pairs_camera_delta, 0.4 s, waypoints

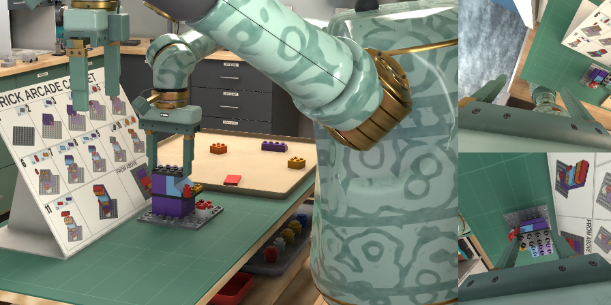R -114 28 1466, -3 97 25, -93 -12 36, 63. L -186 -82 1076, -1 97 25, 20 -24 95, 110. Base. Camera 499, 1 -97 -25

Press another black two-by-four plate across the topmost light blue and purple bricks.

R: position x=+0 y=+1 z=+1 rotation rx=+0.2 ry=-0.1 rz=-0.1 grip=+15 | L: position x=+0 y=+0 z=+0 rotation rx=+0.0 ry=-0.1 rz=+0.0 | base forward=+0 left=+0 turn_left=+0.0
